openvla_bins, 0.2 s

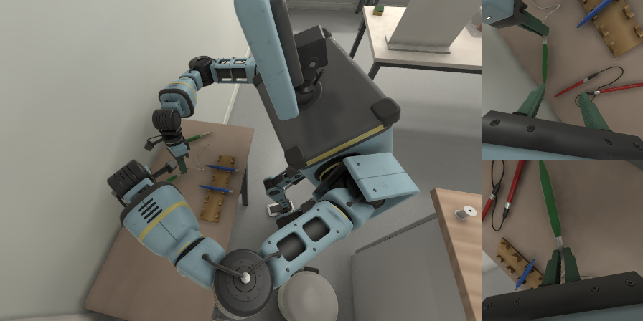R -224 34 831, 10 81 57, -56 -43 71, 8. L -261 104 667, -11 29 95, 46 86 -21, 60. Base. Camera 750, -4 -55 -84

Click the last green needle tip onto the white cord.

128 131 131 147 109 129 0 129 129 124 120 132 125 139 128 128 128
